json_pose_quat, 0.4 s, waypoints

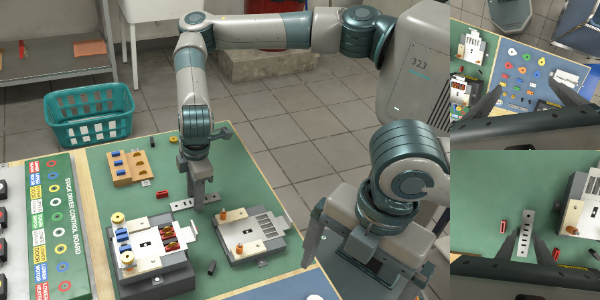R 543 -367 17, 0 0 -100, 44 90 0, 44. L 683 92 294, 0 0 -100, 0 100 0, 128. Base. Camera 1069 154 845, -58 -48 -66, -67 74 5
{"right": {"position": [0.543, -0.367, 0.017], "rotation": [0.001, -0.228, -0.974, -0.001], "gripper": 0.044}, "left": {"position": [0.683, 0.092, 0.294], "rotation": [0.001, 0.001, -1.000, -0.001], "gripper": 0.128}, "base": [0.000, 0.000, 0.000]}

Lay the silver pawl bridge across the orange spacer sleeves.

{"right": {"position": [0.543, -0.368, 0.013], "rotation": [0.000, -0.228, -0.974, -0.001]}, "left": {"position": [0.682, 0.092, 0.294], "rotation": [0.001, 0.001, -1.000, 0.000]}}
